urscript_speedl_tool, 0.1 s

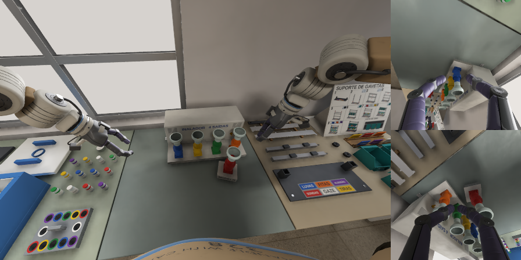R 257 388 346, -19 98 10, -48 0 -87, 5, tips 0 -11 146, 0 10 147. L -251 390 294, 39 89 23, -50 0 86, 40, tips 0 28 146, 0 -28 147. Base. Head -7 45. Camera 610, 0 72 70, 100 0 0

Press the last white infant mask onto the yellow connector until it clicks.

speedl(in_tool([-0.004, 0.003, -0.001, 0.00, 0.00, 0.00]), a=5) # right
rq_move(246) # right
set_thumb([0.000, 0.000, 0.000]) # right
set_index([0.000, 0.000, 0.000]) # right
speedl(in_tool([0.079, 0.016, -0.051, -0.05, 0.03, 0.05]), a=5) # left
rq_move(174) # left
set_thumb([0.000, 0.000, 0.000]) # left
set_index([0.000, 0.000, 0.000]) # left
set_base([0.000, 0.000, 0.00])
set_head([0.00, 0.00])
